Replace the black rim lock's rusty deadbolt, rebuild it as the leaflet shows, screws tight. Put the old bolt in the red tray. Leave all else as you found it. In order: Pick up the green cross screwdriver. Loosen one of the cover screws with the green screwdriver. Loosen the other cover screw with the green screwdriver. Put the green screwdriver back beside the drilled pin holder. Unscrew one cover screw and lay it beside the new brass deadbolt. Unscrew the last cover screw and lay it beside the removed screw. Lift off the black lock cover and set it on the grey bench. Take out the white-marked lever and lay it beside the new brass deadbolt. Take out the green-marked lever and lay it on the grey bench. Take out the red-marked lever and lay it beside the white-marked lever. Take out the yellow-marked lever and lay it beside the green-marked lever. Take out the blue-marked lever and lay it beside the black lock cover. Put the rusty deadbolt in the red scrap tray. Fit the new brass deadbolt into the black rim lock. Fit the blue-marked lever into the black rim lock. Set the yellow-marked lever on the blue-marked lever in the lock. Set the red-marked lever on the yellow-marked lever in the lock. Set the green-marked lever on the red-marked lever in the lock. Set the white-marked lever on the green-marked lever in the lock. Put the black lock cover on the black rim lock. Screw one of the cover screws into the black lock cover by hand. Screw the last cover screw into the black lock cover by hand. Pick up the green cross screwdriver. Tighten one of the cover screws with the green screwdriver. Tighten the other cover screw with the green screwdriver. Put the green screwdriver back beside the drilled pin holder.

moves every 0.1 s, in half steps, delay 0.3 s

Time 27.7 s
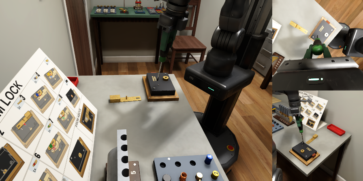C536 R527566406491598517581497558032e597468448

R483518406513608494500
R484518404512608490500
R484516402512608488500
R484516400512608488500
R485516398510608488500
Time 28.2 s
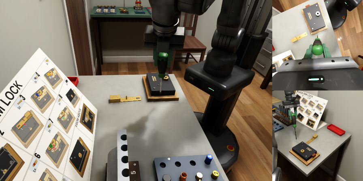C536 R522570379517595528592495461032e577482420

R482516400510604488500
R481514406510598489500
R483512420508582491500
R488512439503564492500
R492530464501540496500
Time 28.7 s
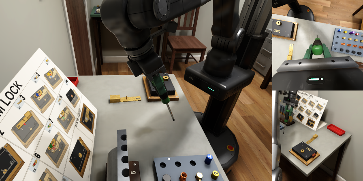C536 R517575351546589506518498402032e560501406

R494548485500520498500
R486552498501508504500
R475548504500502510500
R458544509501500520500
R445552511505500531504
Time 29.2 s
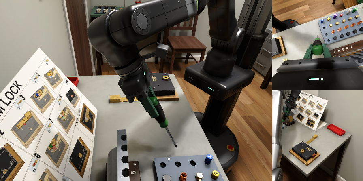C536 R514586342548587493484501401032e556508403

R443556511506500536500
R448562510506498536500
R454564511504498535500
R460566510505500533500
R468568507503500529500
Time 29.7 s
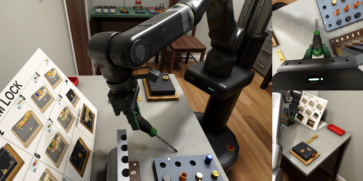C536 R500600344525597496484500401032e554511400

R475570506504500525500
R483558505503500517500
R489542502500500510500
R496522501
hold
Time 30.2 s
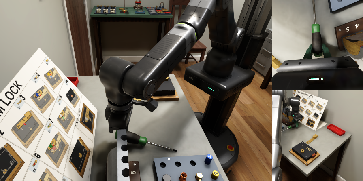C536 R492619345502600500484500401032e554516397

hold
R502500502500500500514
hold
hold
hold
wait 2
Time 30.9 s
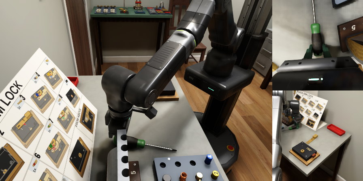C536 R491622345501600499484500401039e554517396

R500490502
R500474502
R502452502
R503434507500504502500
R506428511500510502500
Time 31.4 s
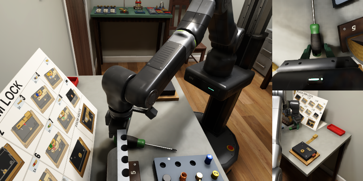C536 R491620345500600500484500401046e554516396

R511432520500516500500
R517444533500528498472
R524456553500546498500
R534468575500568500500
R547482597500588500500
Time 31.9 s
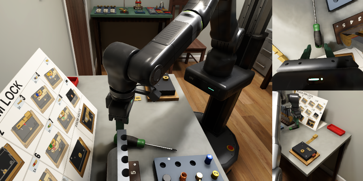C536 R493604348499600499475499403046e559505403

R555494610502600500500
R556498617502606500500
R556498617500608500500
R556498617500608500500
R555500610500602498500
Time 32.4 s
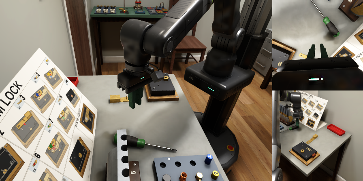C536 R505598372499600500415500447018e569487419

R550500602500594498500
R541506584502580500500
R531522560502558500500
R518534537502534500500
R507538517500516500500
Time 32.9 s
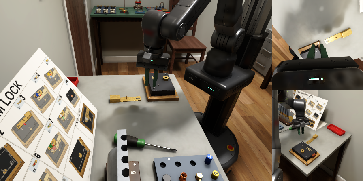C536 R518599402500600500408500539018e578476435

R503530505
hold
R502502500
hold
hold
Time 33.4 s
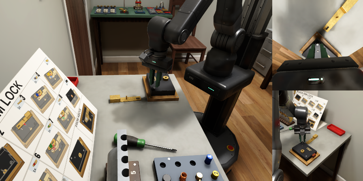C536 R522607408500600500419500559018e575477434

R502504502
R502512502
R502516502500498500500
R502514500
hold
hold
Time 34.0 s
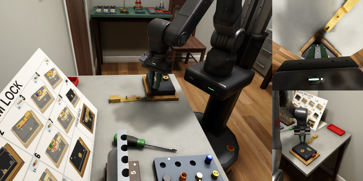C536 R522609409500600500419500558018e574478433

R502498502500500500489
hold
hold
hold
hold
hold
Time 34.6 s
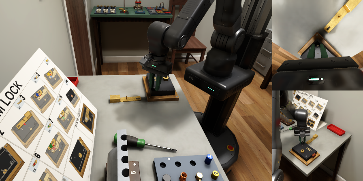C536 R522610409500600500418500558018e574478432

hold
R502500500500500500497
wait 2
R500500500500450500500
R500500500500400500500
R500500500500384500500
R502500500500382500500
R502500500498380500500
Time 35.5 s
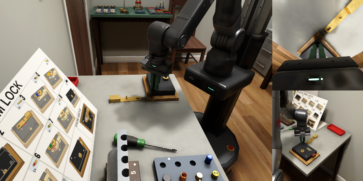C536 R522610409500600501406500535008e574478432

R502500500498380500500
R502500500500382500500
R502500500500382500500
R502500500500382500500
R502500500500382500500
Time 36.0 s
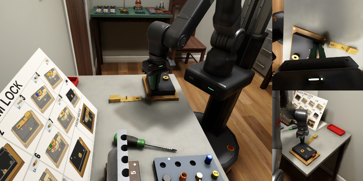C536 R522610409500600500428500431008e574478433

R502500500500382500500
R502500500500382500500
R502500500500380500500
R502500502500380500500
R502500502500382500500
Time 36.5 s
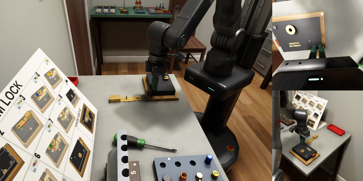C536 R522610408499600500530500405008e574478433

R502500502502382500500
R502500502502382500500
R502500502500382500500
R502500502500382500500
R502500502500380500500
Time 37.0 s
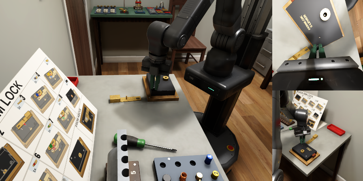C536 R522610408500600500599500486008e574478433

R502500502500380500500
R502500502500382500500
R502500502500382500500
R502500502500382500500
R500500502500382500500
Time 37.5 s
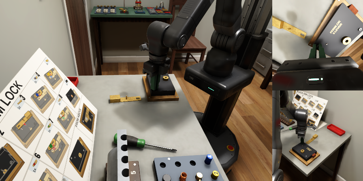C536 R522610408500600500556500583008e574478433

R500500502500388500508
R500502502500428500500
R500502500500470500500
hold
hold
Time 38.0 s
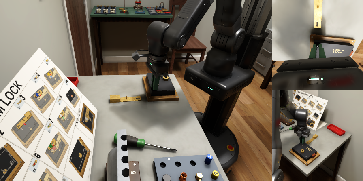C536 R522610409501600500455500590008e573478432

hold
hold
R502498502
hold
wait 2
R502498500
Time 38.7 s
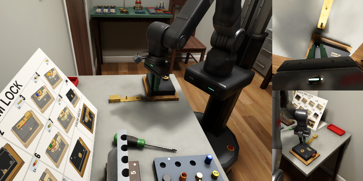C536 R522610409501600501450500586016e573479432

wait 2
R502498502
hold
R502498500
R502498500
R502498500500508502500
R502498502500546502500
R502498502500588500500
R502498500500606500500
R502498500500610500500
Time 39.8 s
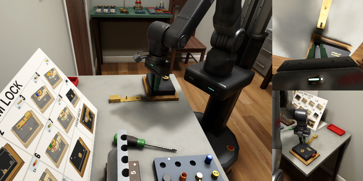C536 R522610409500600500463500593016e574478433

R502498500500610500500
R500498502500610500500
R500500502500612500500
R502500500500612500500
R502500500500610500500
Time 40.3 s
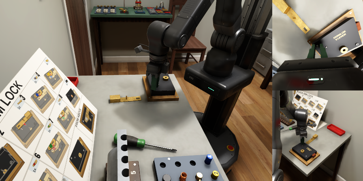C536 R522610409501600500560500580016e574478433

R502498500500610500500
R502498502500610500500
R502498502500610500500
R502500500502610500500
R502500500502610500500
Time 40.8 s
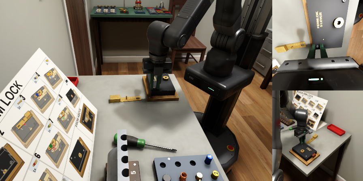C536 R522610409500600499599500487016e574478433

R500498500500612500500
R500498502500612500500
R502498502500610500500
R502500500500610502500
R502498500500610502500
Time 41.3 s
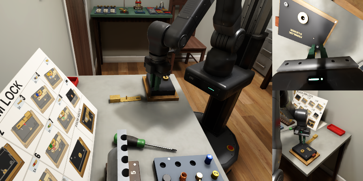C536 R522610409500600500539500408016e574478433

R502498502500610500500
R502498502500612500500
R502500500500612500500
R502500500500610500500
R500500500500610502500
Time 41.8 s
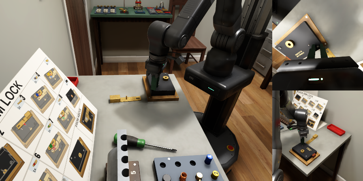C536 R522610409500600500439500420016e574478433

R500500502500610502500
R502500502500610500500
R502498502500610500500
R502498500500604500491
R502498500500564500500
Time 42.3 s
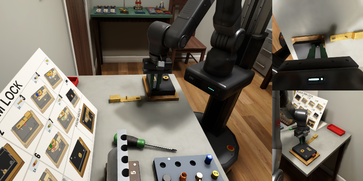C536 R522610409500600501401500512016e574478432

R502500500500522500500
hold
hold
hold
R502500500500492500497
